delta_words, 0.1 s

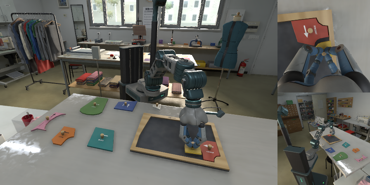R 227 456 451, 7 97 -25, -92 -3 -39, 9, tips 0 -15 156, 16 0 157, 0 13 157, -13 0 157. Base. Camera 516, 0 45 89, 100 -1 0

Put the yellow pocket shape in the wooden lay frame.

R down 10 tipaway 1 tipleft 2 close 9t500512493i478500487m500478486r522500486 B500500500
